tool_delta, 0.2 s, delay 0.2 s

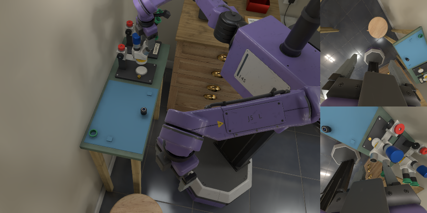R -9 748 844, 5 98 17, -54 -11 84, 52. L 69 607 216, 0 100 0, -53 0 85, 94. Camera 1012, 5 83 55, 100 -6 0

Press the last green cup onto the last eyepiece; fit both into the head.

R571467504509507460499 L500500500500500500500
